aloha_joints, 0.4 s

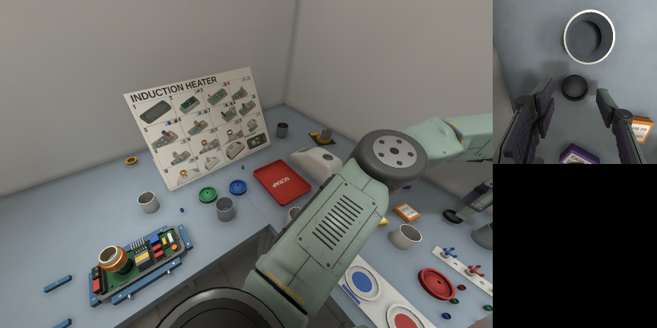R joints 59 107 96 48 73 96 -120, 303 -665 55, 0 0 -100, -22 98 0, 53. Torso joints 582. Base. Camera 235 -27 466, 69 -24 -68, -32 -95 0
[1.023, 1.860, 1.675, 0.844, 1.283, 1.683, -2.088, 0.44, 0.582, 0.000, 0.000, 0.000]

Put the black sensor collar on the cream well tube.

[0.989, 1.824, 1.688, 0.902, 1.297, 1.634, -2.104, 0.44, 0.582, 0.000, 0.000, 0.000]
